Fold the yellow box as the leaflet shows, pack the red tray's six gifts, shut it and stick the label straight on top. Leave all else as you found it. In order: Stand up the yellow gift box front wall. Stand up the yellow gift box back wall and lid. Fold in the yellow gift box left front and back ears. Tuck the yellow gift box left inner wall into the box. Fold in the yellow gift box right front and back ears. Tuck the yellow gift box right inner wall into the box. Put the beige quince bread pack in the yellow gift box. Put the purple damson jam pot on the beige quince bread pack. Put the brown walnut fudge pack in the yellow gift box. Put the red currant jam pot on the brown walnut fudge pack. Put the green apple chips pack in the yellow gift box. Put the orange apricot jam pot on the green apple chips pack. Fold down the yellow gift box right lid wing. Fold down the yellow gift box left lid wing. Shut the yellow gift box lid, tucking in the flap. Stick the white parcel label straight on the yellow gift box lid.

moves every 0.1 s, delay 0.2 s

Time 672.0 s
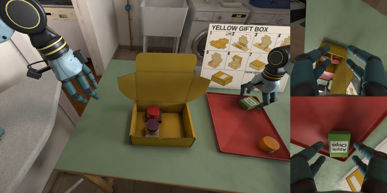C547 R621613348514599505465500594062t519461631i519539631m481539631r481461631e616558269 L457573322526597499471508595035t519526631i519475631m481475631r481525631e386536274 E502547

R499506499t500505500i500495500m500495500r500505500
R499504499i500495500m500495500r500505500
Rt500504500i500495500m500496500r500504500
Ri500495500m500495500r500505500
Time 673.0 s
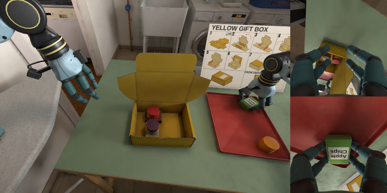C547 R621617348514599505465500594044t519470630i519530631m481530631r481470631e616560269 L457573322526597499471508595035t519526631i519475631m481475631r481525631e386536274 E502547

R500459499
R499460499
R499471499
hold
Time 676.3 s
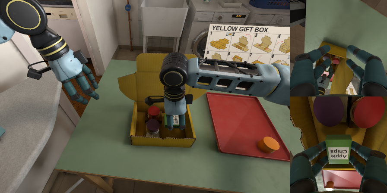C547 R527606317516599499505500600044t519470630i519530631m481530631r481470631e590549293 L458574322526597499471508595035t519526631i519475631m481475631r481525631e386536274 E502547

R500522499t500502500i500496500m500496500r500504500
Rt500499500i500501500m500501500r500499500
Rt500497500i500503500m500503500r500497500
Rt500496500i500504500m500504500r500496500
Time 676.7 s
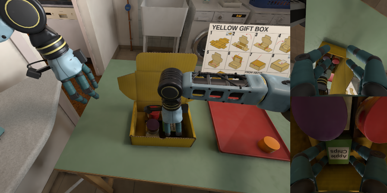C547 R526616317515599499504500600046t519469631i519531631m481531631r481469631e590554293 L458573322526597499471508595035t519526631i519475631m481475631r481525631e386536274 E502547

hold
Ri500503500m500503500r500497500
Rt500498500
hold
hold
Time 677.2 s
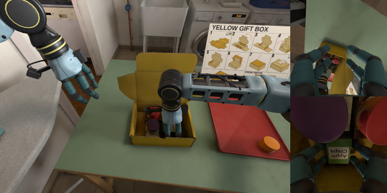C547 R526617317515599499504500600054t519465631i519536631m481535631r481465631e590554293 L458573322526597499471508595035t519526631i519475631m481475631r481525631e386536274 E502547

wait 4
R501499499
hold
hold
R501476499
R504453498500499500500t500501500i500499500m500499500r500501500
R519438492500495500500t500504500i500493500m500493500r500507500
R537441485500489500500t500500501i500499500m500499500r500501500
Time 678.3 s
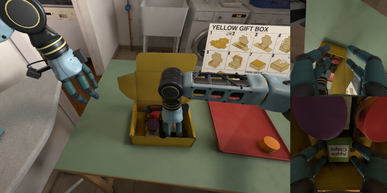C547 R526614317515599499504500600056t519464631i519536631m481536631r481464631e590554293 L458573322526597499471508595035t519526631i519475631m481475631r481525631e386536274 E502547

R557458478500480500500t500501500e551483463
R570476473500472500500i500502500
R578490471500467499500
R580497471500465499500
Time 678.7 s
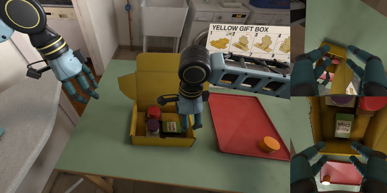C547 R538597313514599502490499600052t519465631i519534631m481534631r481466631e599547287 L458573322526597499471508595035t519526631i519475631m481475631r481525631e386536274 E502547

R580502473499464498500
R580505477499464498500
R579509481499463498500
R579512485500463499500
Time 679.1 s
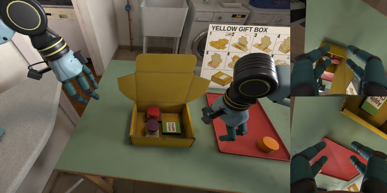C547 R563597305512599508454498589052t519466631i519534631m481534631r481466631e619549264 L457574322526597499471508595035t519526631i519475631m481475631r481525631e386536274 E502547

R578516489500463499500
R577518492500464499500e503508427
R577519494500464498500e497507439
R573519495501466498500e494506452 Le500502501
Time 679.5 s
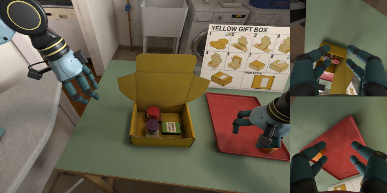C547 R587601301508599512422498563052t519466631i519534631m481534631r481465631e627553235 L457574322526597499471508595035t519526631i519475631m481475631r481525631e386536275 E502547

R554514495501475498500
R531508496
R513503498500494499500
R504500499500498499500
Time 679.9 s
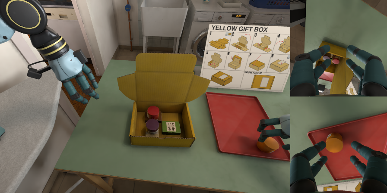C547 R608606299504599515406499533052t519466631i519534631m481534631r481465631e626554218 L457574322526597500471508595035t519526631i519475631m481475631r481525631e385536275 E502547

hold
hold
hold
hold
hold
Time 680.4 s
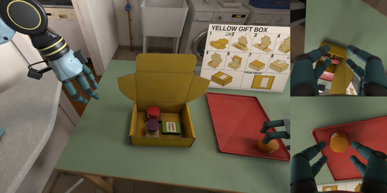C547 R610606299504599515405499530052t519466631i519534631m481534631r481465631e625555216 L457574322526597499471508595035t519526631i519475631m481475631r481525631e386536275 E502547

R498499500
hold
hold
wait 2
R499508498
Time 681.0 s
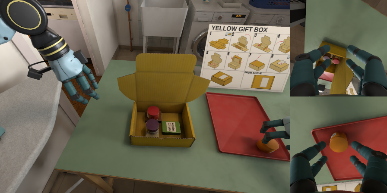C547 R610606299504599515405499530052t519466631i519534631m481534631r481465631e625554217 L457574322526597499471508595035t519526631i519475631m481475631r481525631e386536275 E502547

R499516498
R499520498
R499518498t500506500i500494500m500494500r500506500
R499513498t500512500i500488500m500488500r500512500
R499509499i500488500m500488500r500512500
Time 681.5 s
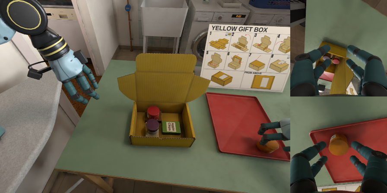C547 R609610299504599515405499530052t519466631i519534631m481534631r481465631e625554217 L457574322526597499471508595035t519526631i519475631m481475631r481525631e386536275 E502547

Rt500503499i500495499m500495499r500505499
Rt500505499i500491498m500491498r500509498
R500502499t500507498i500488497m500490497r500510497
Ri500490498m500491498r500509498
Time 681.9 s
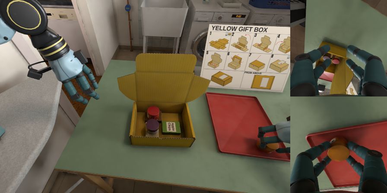C547 R609614299504599515405499530034t519475631i519525631m481525631r481476631e626554217 L457574322526597500471508595035t519526631i519475631m481475631r481525631e386536275 E502547

R500501499i500490498
R500500499t499507498i500488496m500490497r500510497
R500495499t499508498i500486496m500488497r500512497
R500488499m500488496r500513496
R500476500t500507498i500489497m500490497r500510497
R500466499t500505499i500491498m500493498r500507498
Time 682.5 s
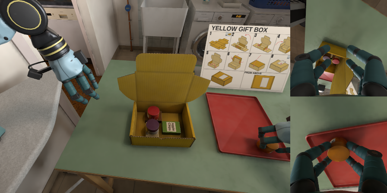C547 R609614299504599515405499530031t519477630i519524630m481523630r481477630e626554217 L457574322526597499471508595035t519526631i519475631m481475631r481525631e386536275 E502547

R499460499
R499460499t500506499i500489497m500491498r500509498
R500471499t500508498i500487496m500489497r500511497
R500483500t500509498i500486496m500488497r500512497
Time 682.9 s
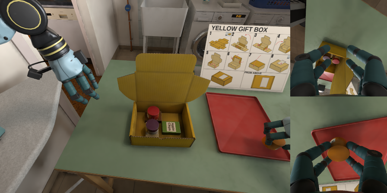C547 R609605299504599515405499530031t519476630i519524631m481523630r481477630e625554216 L457574322526597499471508595035t519526631i519475631m481475631r481525631e386536275 E502547

hold
hold
Rm500488496r500512496
hold
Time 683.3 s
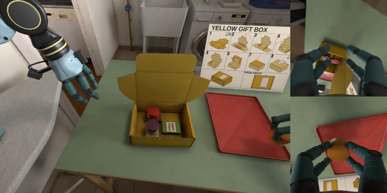C547 R609598299504599515405499530031t519477630i519524630m481523630r481478630e626554217 L457574322526597499471508595035t519526631i519475631m481475631r481525631e386536275 E502547

R483496499500498500500
R454491501500495500500
R427487503500491500500
R410485504500490500500
R404486506500489500500
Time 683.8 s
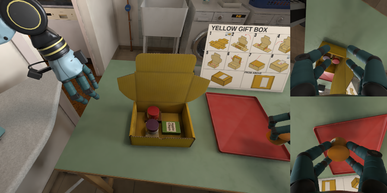C547 R605597299504599515404499529031t519477630i519524631m481522630r481478630e626553219 L457574322526597500471508595035t519526631i519475631m481475631r481525631e385536275 E502547

R404488510500490501500e492489584
R406491515500491501500e482486593
R408495521500492501500e470484596
R410498525500493501500e457485594
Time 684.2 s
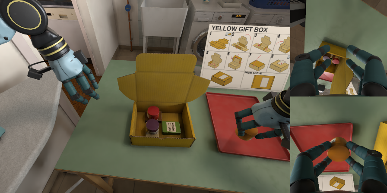C547 R576593302503599515402500518031t519477630i519524631m481522630r481478630e627552239 L457574322526597500471508595035t519526631i519475631m481475631r481525631e386536275 E502547

R410499528500493501500e446485588
R416504527501494501500
R424511524501494501500
R442523518
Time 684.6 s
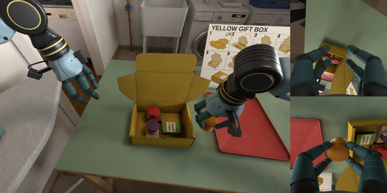C547 R548592310502599515400500510031t519477630i519524631m481522630r481478630e615546270 L457574322526597499471508595035t519526631i519475631m481475631r481525631e386536274 E502547

R465535510
R484539505
R496537501
R500528499t500504499i500493498m500494498r500506498
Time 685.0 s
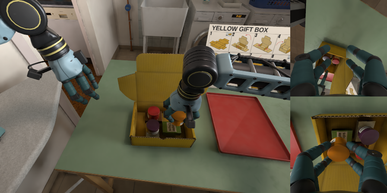C547 R528598316501599515400500505030t519477630i519524631m481522630r481478630e600547286 L458574322526597499471508595035t519526631i519475631m481475631r481525631e386536274 E502547

R501517499t500501500i500501500m500501500r500501500
R500508499t500498500i500502500m500502500r500498500
Rt500496500i500504500m500504500r500496500
Rt500496500
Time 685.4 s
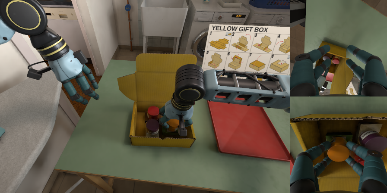C547 R526608317500599515400500505032t519477630i519525631m481523630r481477630e599552287 L458574322526597500471508595035t519526631i519475631m481475631r481525631e386536274 E502547

hold
Rm500502500r500498500
Rt499499500r500498500
Rt499499500r500498500
Rt499499501m500501501
R501499499t500499501m500501501
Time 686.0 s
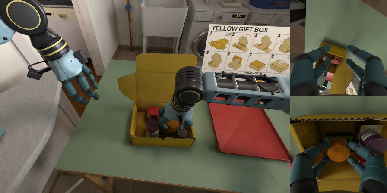C547 R526609317500599516400499505041t519472630i519529631m481528630r481472630e599552287 L458574322526597499471508595035t519526631i519475631m481475631r481525631e386536274 E502547

Ri500501500
Rm500501500r500499501
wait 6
R509475497500498501500
R519452494500494502500t500499500r500499500
R536445491500483505500
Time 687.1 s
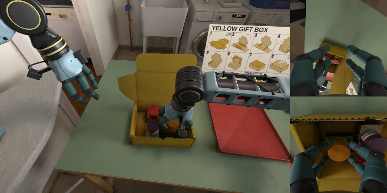C547 R526608317500599515400499505042t519471631i519529631m481530631r481471631e600552287 L458574322526597499471508595035t519526631i519475631m481475631r481525631e386536274 E502547

R549454490500472509500e549491448
R558467490500464512500
R560475491500460513500
R558479494502459514500
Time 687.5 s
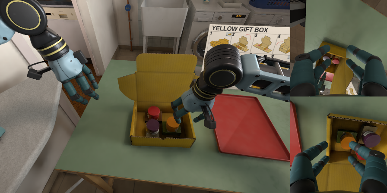C547 R537593315491598515401493485043t519470631i519530631m481530631r481470631e609548278 L458574322526597499471508595035t519526631i519475631m481475631r481525631e386536274 E502547

R555480497504460515500
R549481504507461516500
R542482511511463518500
R534484519514465520500
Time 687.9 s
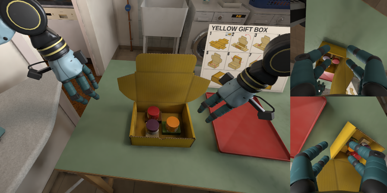C547 R555586313470595508420479444043t519470631i519530631m481530631r481470631e622550257 L457574322526597499471508595035t519526631i519475631m481475631r481525631e386536274 E502547

R527485526517468522500 L502498498500502500500i500501500m500501500r500499500
R521487530519470524500 L517490492502509498500t500496499i500507498m500507498r500493498
R516488535521472525500 L533481487505516495500t500497500i500502500m500502500r500498500
R512490543522474527500 L542473498505517495500t500495499i500508498m500509498r500492498
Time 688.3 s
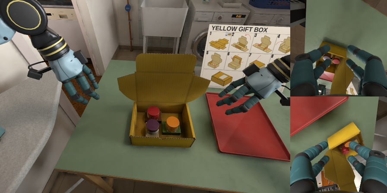C547 R565581319447584505452475416043t519470631i519530631m481530631r481470631e625552249 L458574322526597499472508596034t519526631i519475631m481475631r481525631e386536275 E502547

R507492553522476527500e485509541 L542471515504514496500t500501501i500499501m500499501r500501501e530482527
R498497566521481527500e475514557 L537476534503511497500t500501501e537483532
R487503573518487526500e463523566 L532483545502509497500m500496501e539489532
R470513559512493522500e462534557 L527490550502510496500e540494531
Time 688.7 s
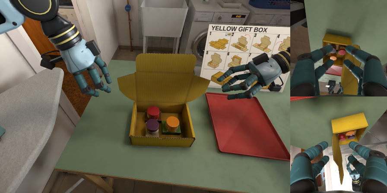C547 R568577334423564503486487402043t519470631i519530631m481530631r481470631e623554256 L470566323530595499489505599027t519523631i519480630m481480631r481520630e391533280 E502547

R458520538506497518500e467540539 L524494548502510496500
R464518518502499511500 L517497534502508497500
R478511506 L509498518
hold
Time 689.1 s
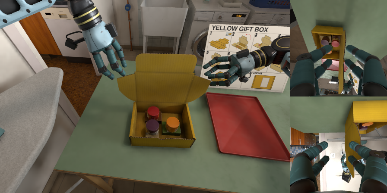C547 R560581351410543501497497400043t519470631i519530631m481530631r481470631e612563273 L480562338533594496500504600030t519523631i519478631m481477631r481523631e404529289 E502547

hold
L499500500501500499500
hold
hold
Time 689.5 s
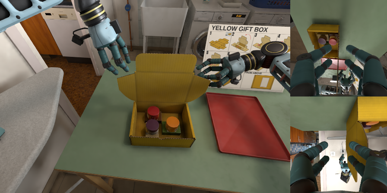C547 R556582353409540502497498400043t519470631i519530631m481530631r481470631e610567275 L481562341534594496503503600030t519523631i519478631m481477631r481523631e408529293 E502547

hold
R499499498
R498499498
hold
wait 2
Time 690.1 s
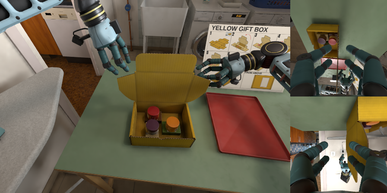C547 R556582353409540502497498400043t519470631i519530631m481530631r481470631e610567275 L481562341534594497503502600030t519523631i519478631m481477631r481523631e408530292 E502547

L521501498500501504500t500499500i500501500m500501500r500499500
L542502498500501508500t500496499i500507498m500507498r500493498
R500499499 L560503497501502511500t500499500i500501500m500501500r500499500e560486519
L567504497501502511500t500496499i500506499m500506499r500494499e569486517
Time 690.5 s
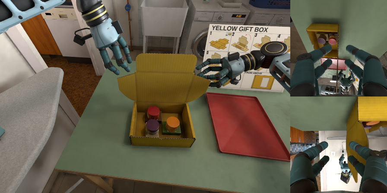C547 R556582353409541502497498400043t519470631i519530631m481530631r481470631e610567275 L484562341533594496504503600029t519523631i519478631m481477631r481522631e409529293 E502547

L569504496501501509500t500498501i500500501m500500501r500500501e571490512
L568503495501501507500t500496499i500506498m500506498r500494498e572495508
L567504495501500504500t500501500i500499500m500499500r500501500e572500504
L564504495501500503500t500499500i500499500m500500501r500500501e570503498
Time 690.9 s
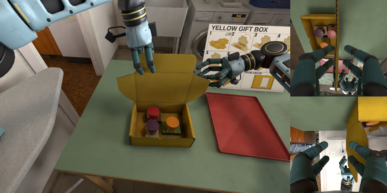C547 R556582353409540502497498400043t519470631i519530631m481530631r481470631e610567275 L504563341521598496505503600021t519519631i519482631m481482631r481518631e429525298 E502547

L551507496t500497499i500504499m500504499r500496499
L535508496t500496501i500503501m500503501r500497501
L518507497t500496501m500504501r500496501
L506506498t500497501i500502501m500503501r500497501
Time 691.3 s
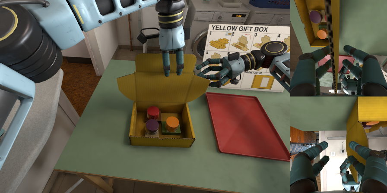C547 R556582353409540502497498400043t519470631i519530631m481530631r481470631e609567275 L523565339517599496505503600016t519517630i519484630m481484630r481515630e450525299 E502547

L501503499t500495500i500504500m500505500r500495500
Lt500494500i500504500m500506500r500494500
Lt500494500i500504500m500505500r500495500
Lt500494500i500504500m500505500r500495500
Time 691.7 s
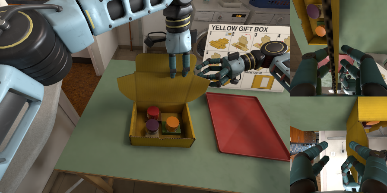C547 R556582353409541502497498400043t519470631i519530631m481530631r481470631e610567275 L527567339517598496505503600008t519512631i519488631m481488631r481511631e455527298 E502547

Lt500495500i500504501m500501500r500495500
R499499497 Lt500499499i500505500r500500499
R499499485500501500500e508506488 L499502499t500491495i500512494m500515493r500487493
R499499473500502500500e516511475 L499503499t500483490i500525485m500528484r500475485
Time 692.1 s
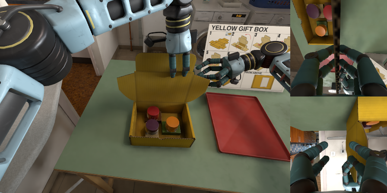C547 R556582353409540502497498400043t519470631i519530631m481530631r481470631e610567275 L527567339517598497505503600000t519507632i519491632m481491632r481507632e455527298 E502547

R498499465e519512469 Lt500476485i500533476m500535475r500466476
R496498465 L499502498t500477486i500531477
R490498468 Lm500533476r500468477
R485498471m500503501 Lt500478487
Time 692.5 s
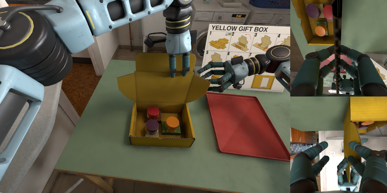C547 R555582345409541504495498400043t519470631i519530631m481528631r481470631e614569269 L527567339517598496505503600000t519505630i519493631m481493631r481506630e455527299 E502547

R479498475 Li500531478
R475499479m500506501
R471499485
R470499491t500501500m500504501r500502500
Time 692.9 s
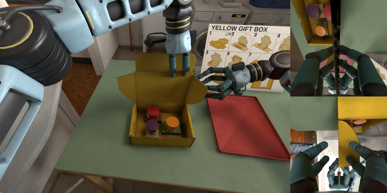C547 R551582337409541504495498400043t519470631i519530631m481525631r481470631e618570261 L527567339518598496505503600000t519505630i519493630m481493631r481505630e454527299 E502547

R471499496t500505499i500494500m500497500r500507499
R473499500t500509498i500488498m500487497r500513497
R476499502t500515496i500478494m500478493r500522493
R480499503t500514496i500479493m500477492r500521493
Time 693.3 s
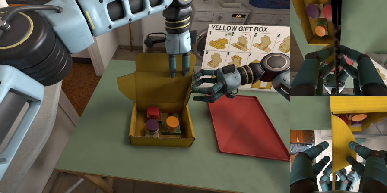C547 R542582334409540503495498400038t519473631i519527631m481525631r481473631e618571261 L527567339518598497505503600000t519505630i519493630m481493631r481506630e454527299 E502547

R485500503t500508498i500488496m500485495r500516495
R487499502m500492498
R490499503t500501500i500501501m500496500r500509498
R492499503500500500500t500502499i500499500m500497499r500510497
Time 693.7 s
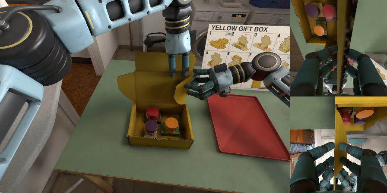C547 R537582335409540503495497400006t519485628i519507625m481509626r481485628e616572263 L527567339517598496505503600000t519505630i519493630m481493631r481505630e454527299 E502547

R492499503t500506498i500494497m500489495r500514494
R493500503t500508497i500490495m500485492r500517492
R494500503t500508496i500487493m500483490r500519490
R495499503i500487493m500483490
